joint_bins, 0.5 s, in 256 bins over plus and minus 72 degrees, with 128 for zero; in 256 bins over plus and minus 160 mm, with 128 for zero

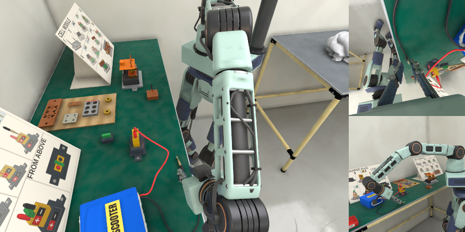R joints -38 75 7 49 -22 99 -17, 448 260 49, -30 -64 -71, 90 -43 0, 25. Torso joints 425. Base. Camera 678 444 585, -49 -50 -71, -71 70 -1

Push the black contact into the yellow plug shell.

129 126 127 141 127 118 130 35 128 128 128 128
